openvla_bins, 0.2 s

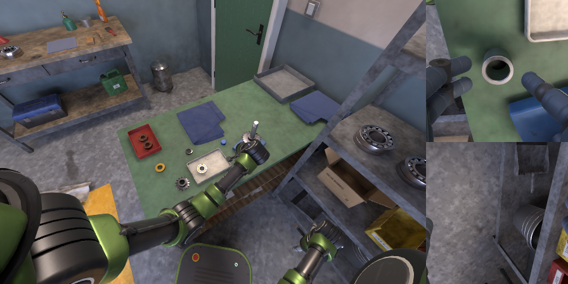R 433 444 814, 32 31 90, 69 -72 0, 126, tips 0 -75 146, 12 74 147, -12 74 147. L 137 116 868, 0 59 81, -34 -76 55, 49, tips 0 33 145, 12 -33 147, -12 -32 146. Base. Camera 1642, 0 -59 -81

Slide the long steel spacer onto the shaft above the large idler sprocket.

128 128 128 128 128 128 255 128 128 128 128 128 128 128 128 128 128 132 135 128 128 128 98 128 128 128 128 128 128 128 128 128 128 128 128
